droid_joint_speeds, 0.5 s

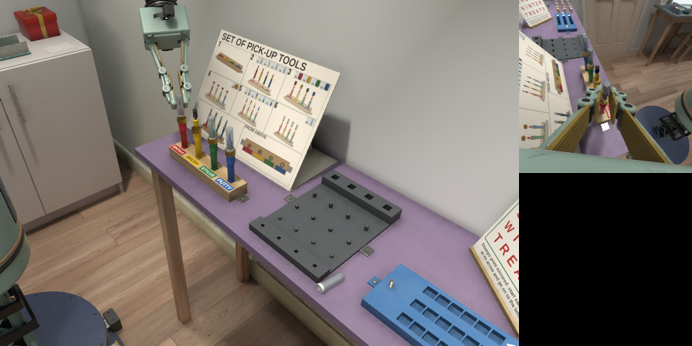R joints -11 43 120 -45 61 164, 567 -113 160, -33 -69 -64, -90 43 0, 16. Torso joints 146. Camera 74 -961 637, 54 59 -59, 74 -67 1

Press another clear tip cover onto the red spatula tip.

[0.01, 0.04, 0.00, -0.02, -0.03, 0.03, 1.00, 0.000]
